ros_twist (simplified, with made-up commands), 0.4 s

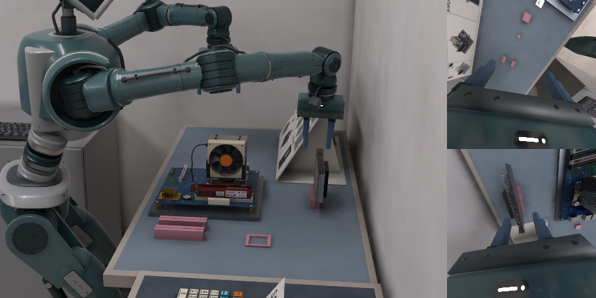R 608 -227 164, -1 9 -100, -95 32 4, 46. L 445 155 213, 1 0 -100, -99 10 -1, 103. Base. Camera 15 -1738 708, 22 92 -33, 97 -23 0

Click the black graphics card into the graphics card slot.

right_twist: {linear: {x: 0.026, y: -0.005, z: -0.019}, angular: {x: 0.01, y: 0.00, z: -0.01}}
right_gripper: {position: 0.046}
left_twist: {linear: {x: 0.000, y: 0.000, z: 0.000}, angular: {x: 0.00, y: 0.00, z: 0.00}}
left_gripper: {position: 0.103}
cmd_vel: {linear: {x: 0.000, y: 0.000}, angular: {z: 0.000}}
